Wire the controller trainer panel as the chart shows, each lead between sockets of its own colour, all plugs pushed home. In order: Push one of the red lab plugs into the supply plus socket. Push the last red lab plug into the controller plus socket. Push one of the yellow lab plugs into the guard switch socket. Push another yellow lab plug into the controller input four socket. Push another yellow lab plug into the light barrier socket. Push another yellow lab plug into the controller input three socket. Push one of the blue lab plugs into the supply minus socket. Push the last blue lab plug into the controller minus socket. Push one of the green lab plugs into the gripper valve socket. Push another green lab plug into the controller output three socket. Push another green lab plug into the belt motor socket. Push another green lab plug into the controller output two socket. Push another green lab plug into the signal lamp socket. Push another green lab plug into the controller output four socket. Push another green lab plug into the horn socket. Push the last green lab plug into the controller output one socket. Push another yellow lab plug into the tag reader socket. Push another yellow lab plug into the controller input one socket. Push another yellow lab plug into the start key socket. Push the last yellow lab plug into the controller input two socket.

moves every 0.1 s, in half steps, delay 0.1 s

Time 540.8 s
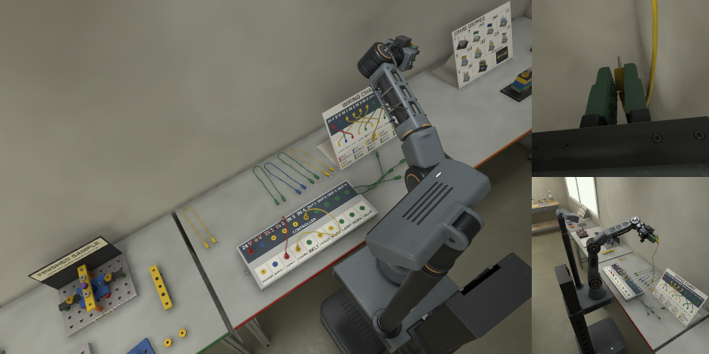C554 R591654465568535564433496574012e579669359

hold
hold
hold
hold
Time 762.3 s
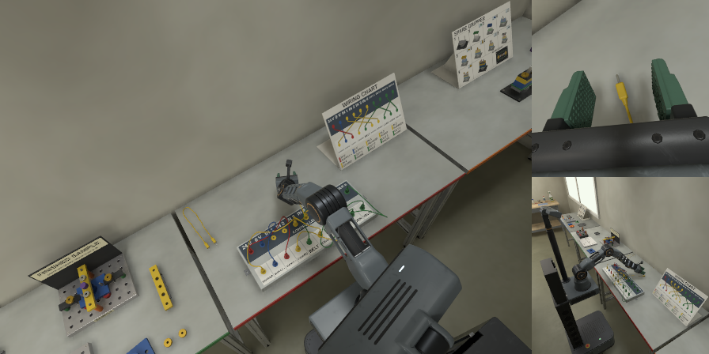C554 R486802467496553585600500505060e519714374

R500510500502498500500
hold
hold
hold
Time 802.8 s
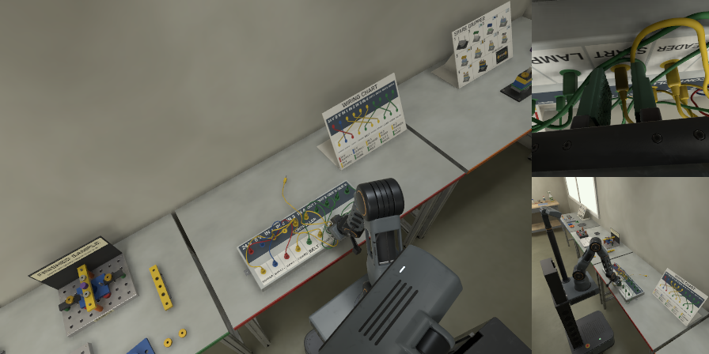C554 R531806401469586539422500437024e550682357

R498488511504500501500
R497468527511500502500
R497434544521502504500
R497402554529502504500
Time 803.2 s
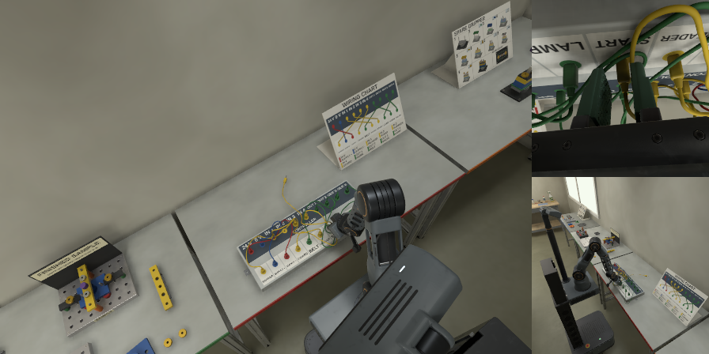C554 R530803403468585542422502437024e550681355

R499380553536500505500
R499372547536500505500
R500370539536500505500
R499366533537500503500
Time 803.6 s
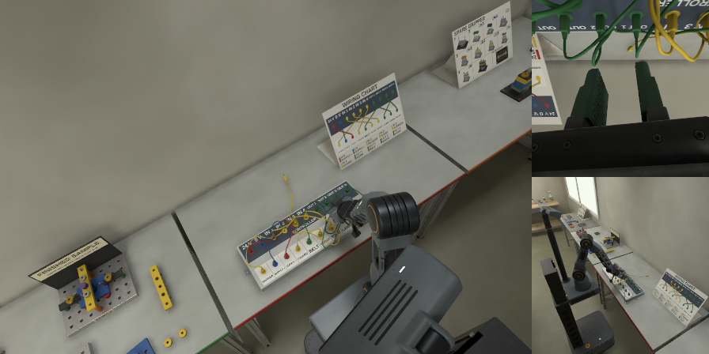C554 R530780414466572561421514440032e553673338

R500364522537498503500
R499364515535496501500
R499366506537496501500
R498366500536494499500
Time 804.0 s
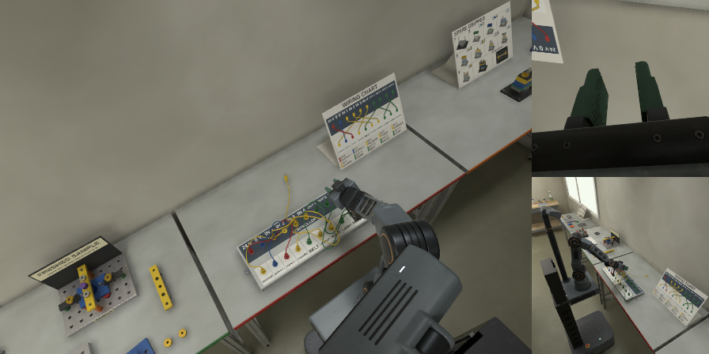C554 R530752418464553577422528444032e556669318

R494368493535490493500
R488370490534484485500
R476418501523478473500
R466486521505474462500
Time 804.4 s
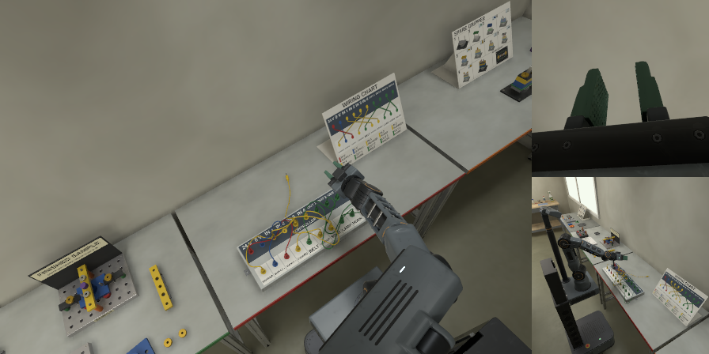C554 R529724417460535585428546448032e558670299

R459542539493470455500
R460566545488470451500
R462572544490470451500
R463570546492468451500
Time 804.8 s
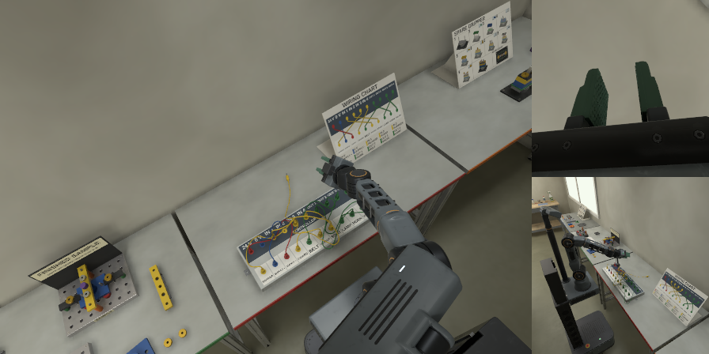C554 R521727423456549576457563435032e557669310

R461572547494466450500
R461572547496466452500
R461570547499466453500
R461570547501466453500
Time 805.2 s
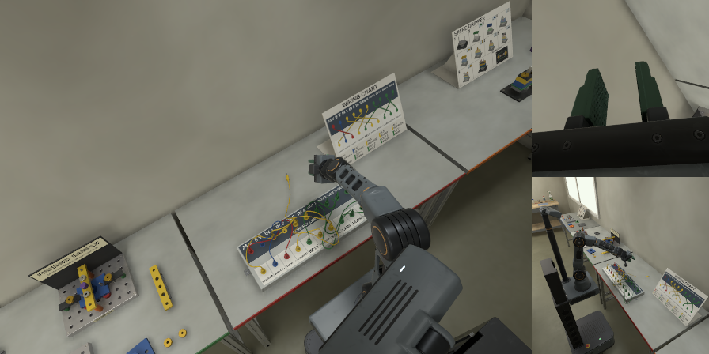C554 R513743433461567563497568426032e552670329

R461572547503466453500
R463572546504466452528
R463570548508466451500
R463570550510466451500
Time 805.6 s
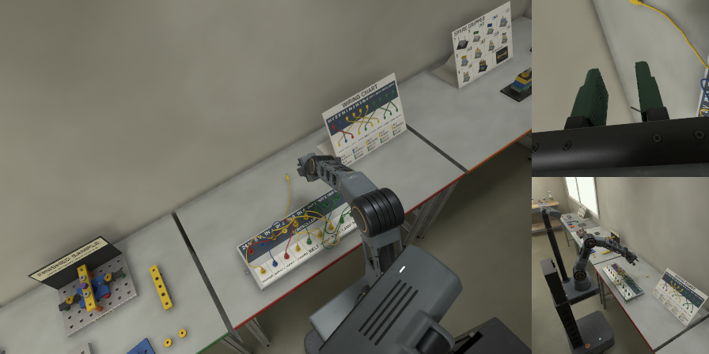C554 R505758443472578556537562431032e544677347

R463572550510468451500
R464574552510470449500
R466574554513472446500
R468574555517474445500
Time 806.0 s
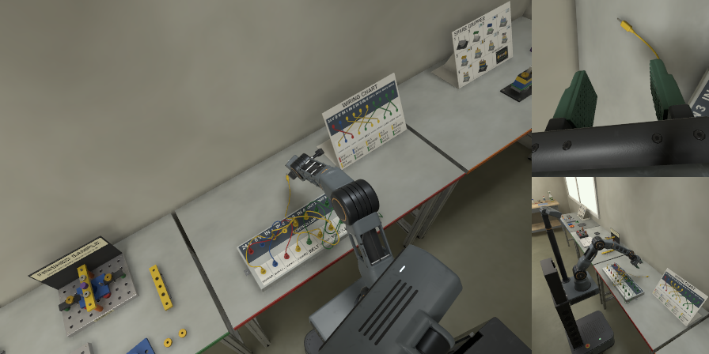C554 R497773454488582556571546447060e534689361

R468570555523478444500
R467566558529480443500
R463566557534482446500
R457570552539484453500
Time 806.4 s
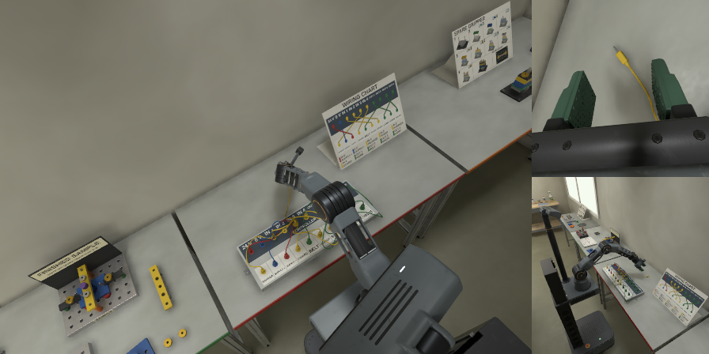C554 R490788466510573568592519466060e522706371

R465566538534486467500
R477558519521490481500
R491536506511496492500
R498516500
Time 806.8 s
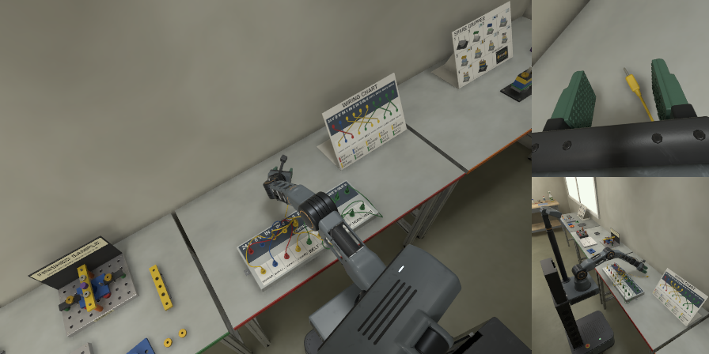C554 R483801474519553582597501477060e513727376

hold
hold
hold
R502502502500498500461
R505508505500486500500
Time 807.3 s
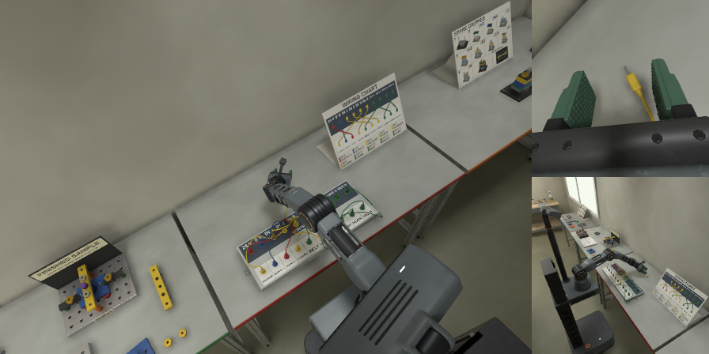C554 R483803474520551584597500477060e512729376

R509516506500474500500
R511522506498466500500
R511524504498466500500
R511524506500466500500
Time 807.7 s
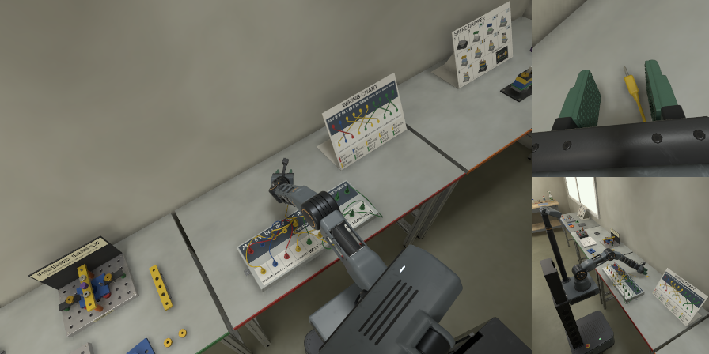C554 R484806476506551586600500493044e516727378

R511524504500468500500
R508530500498478500500
R502532500
R500528500
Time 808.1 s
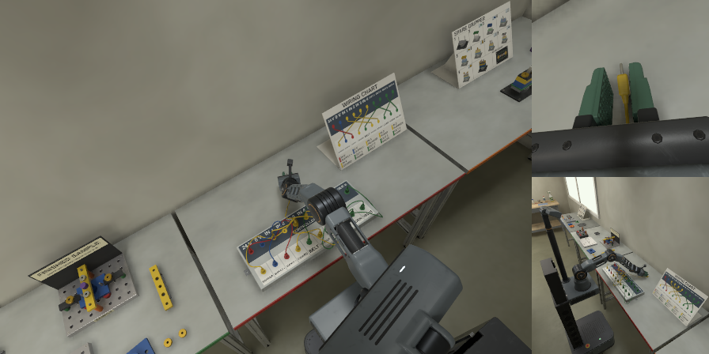C554 R487811476488552585599500514021e520727380

R500520500
hold
R500504500
hold
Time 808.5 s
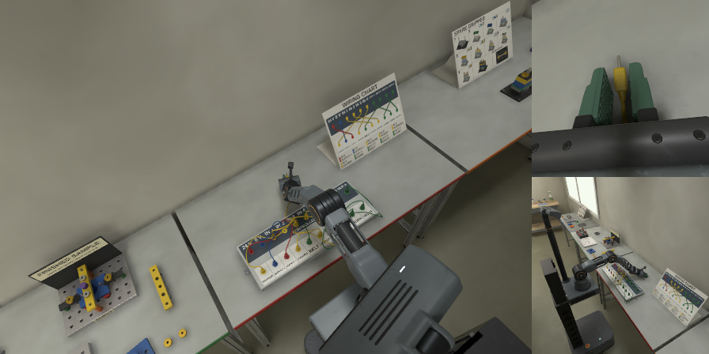C554 R487816476488552585599500514021e520730381

hold
R500502502500500500479
hold
hold
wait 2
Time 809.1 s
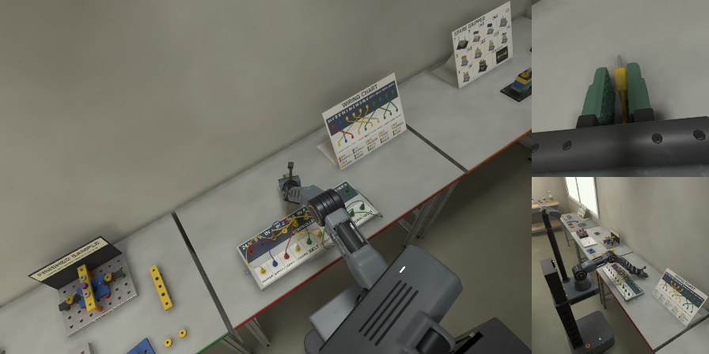C554 R486816476487552585599500514013e520730381

R500502502
hold
hold
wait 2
R500472502
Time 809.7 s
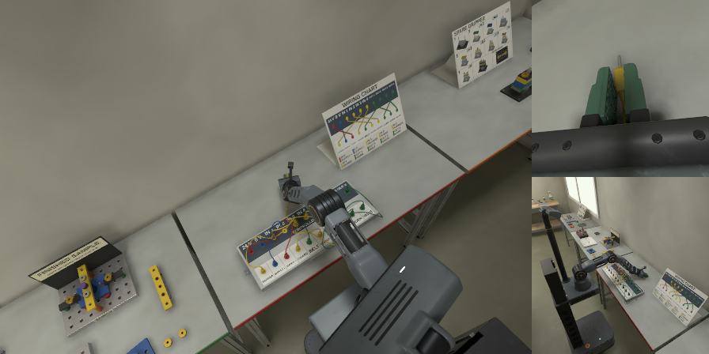C554 R486816477488552585599500514012e520731381

R498436502
R497398496500502498500
R495380485500504498500
R492372473498506498500
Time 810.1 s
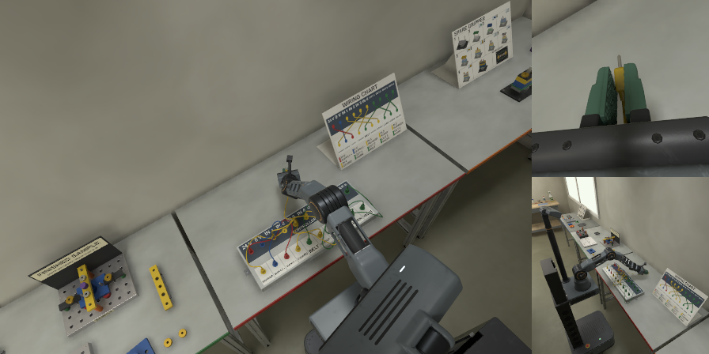C554 R486801476489552585599499513012e521722379

R492376459493508497500
R490388443489508496500
R490404433485506497500
R490426431481504498500
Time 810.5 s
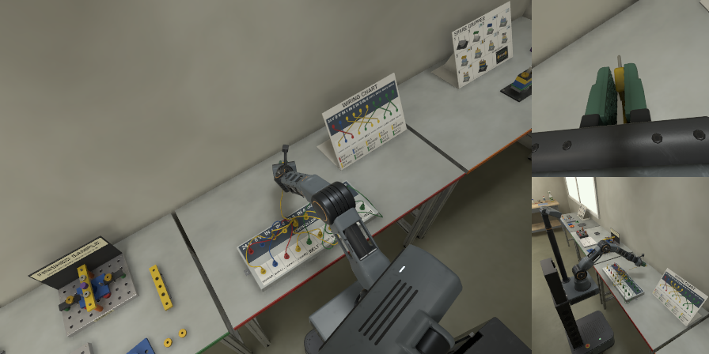C554 R485777466494556582600498509012e523702368

R490444433477504499500
R491464435473506495500
R493478436468508492500
R493498436459508488500
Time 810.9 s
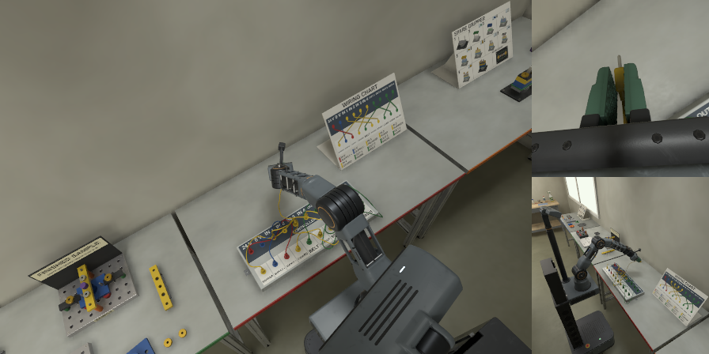C554 R483766452498569572600498505012e526690357

R493512436450508484500
R493534438441508481500
R495548444435506483500
R493554448432504485500
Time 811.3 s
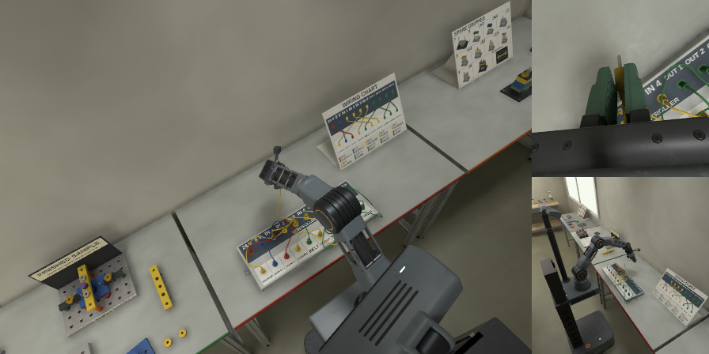C554 R482770439510590542599488502012e524690356

R492554451432502487500
R492552451433498491500
R492550449432494496500
R490548443433492501500
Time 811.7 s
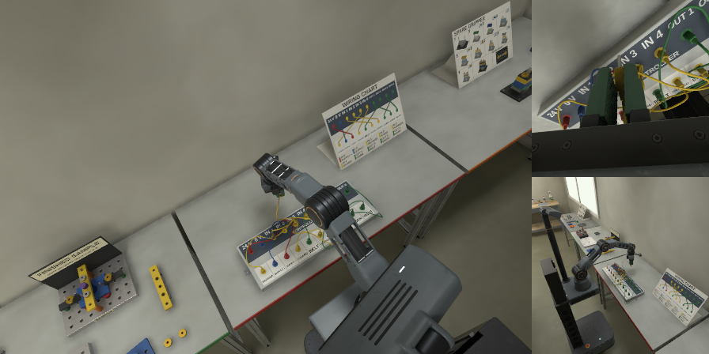C554 R480780429517598497598483510012e518702365

R490550433434490505500
R496558419441488510500
R503564414449488510500
R509556427469492506500
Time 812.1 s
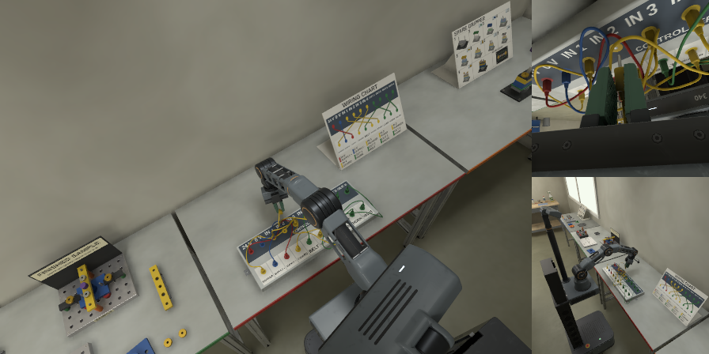C554 R478792415515589456597495523012e515715372

R510540449486498503500
R507520474
hold
R500500500
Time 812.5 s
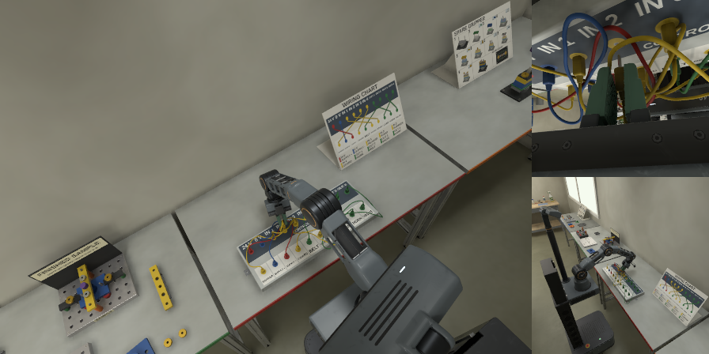C554 R480799406514584448597500525012e515715372

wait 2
R500508498
R500518498500500502500
R500520498
R500514500
